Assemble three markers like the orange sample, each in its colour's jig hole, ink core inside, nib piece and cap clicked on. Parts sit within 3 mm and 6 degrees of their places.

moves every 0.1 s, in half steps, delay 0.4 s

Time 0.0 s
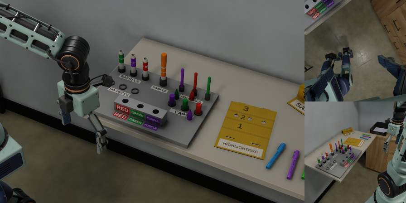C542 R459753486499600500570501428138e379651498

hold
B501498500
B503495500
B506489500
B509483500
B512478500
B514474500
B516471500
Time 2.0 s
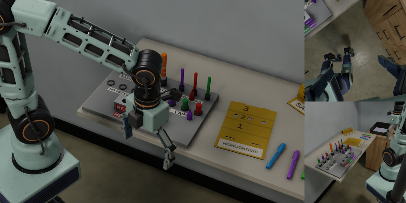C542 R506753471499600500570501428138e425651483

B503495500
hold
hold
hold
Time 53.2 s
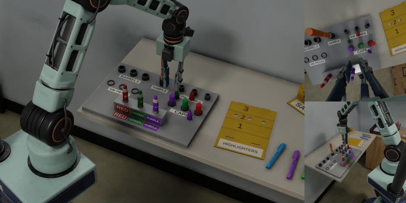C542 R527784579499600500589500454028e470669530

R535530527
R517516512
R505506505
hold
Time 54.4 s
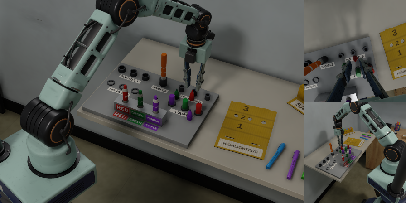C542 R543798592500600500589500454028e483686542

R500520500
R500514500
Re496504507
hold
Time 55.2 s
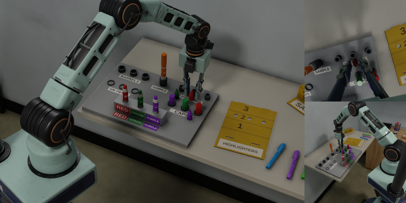C542 R543807592500600500589500454028e485690545

hold
hold
hold
R500498500
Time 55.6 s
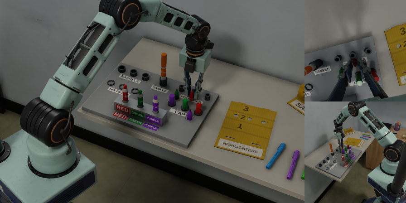C542 R543807592500600500589500454015e485690545

R498486500
R494470499
R476448493
R452436489
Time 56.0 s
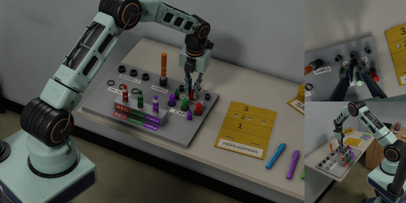C542 R543807592500600500589500454014e485690545

R431430487
R418436484
R410442482
R405448481
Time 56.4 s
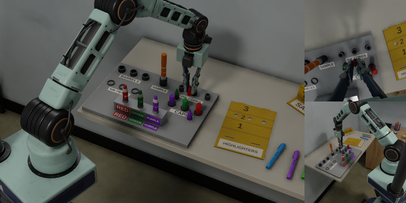C542 R538797590500600501589500454014e479682541

R401452480
R401458480
R399464481
R398470479
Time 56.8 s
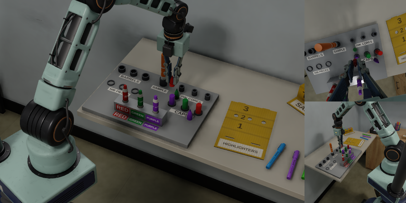C542 R519784586501600501589500454014e465668533

R401480480
R412492482
R440506489
R468514495
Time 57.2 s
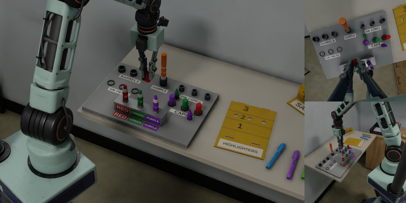C542 R497776581501600501589500454014e452659521

R487512499
hold
R500500500
hold
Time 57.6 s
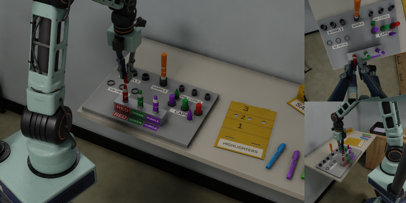C542 R484776578500600500589500454014e447656516

hold
R500506502
R500512502
R500516500
R500518500
R500518500
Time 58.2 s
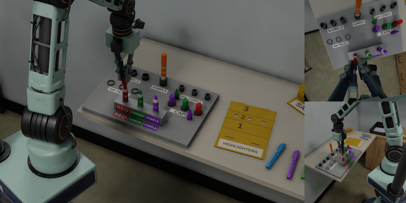C542 R483777578500600500589500454014e447656516

R500518500
R500514500
R500512500
R500512500
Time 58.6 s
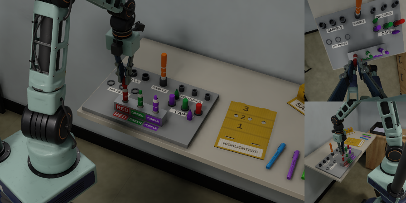C542 R483780578500600500589500454014e448657518

R500514500
R500514500
R500520500
R500524498
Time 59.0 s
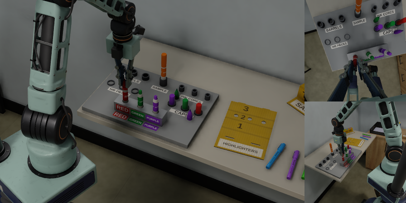C542 R483783578500600500589500454014e449657520

R500528498
R500530498
R500524498
R500510498
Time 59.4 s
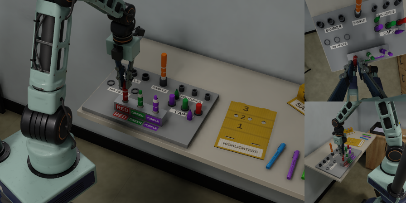C542 R483784579500600501589500454014e449658520

R500496498
R500486498
R500482500
R500488500
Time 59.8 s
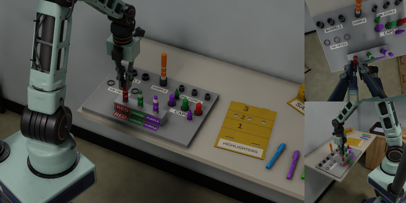C542 R483785579500600501589500454014e449658520

hold
hold
R500506498
R500514500
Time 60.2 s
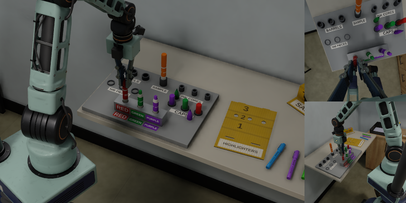C542 R483782578500600500589500454014e449657519

R500512500
R500506500500500500514
hold
hold
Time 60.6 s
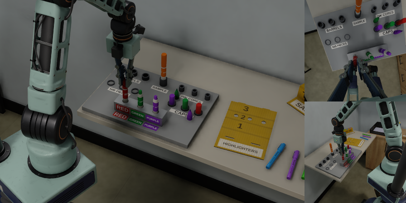C542 R483783578500600500589500454014e449657519

hold
R500498500
R500486500
R500470500
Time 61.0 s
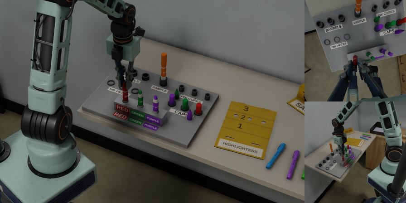C542 R483784578500600500589500454026e449657520

R500450500
R504440501
R520454506
R542478513
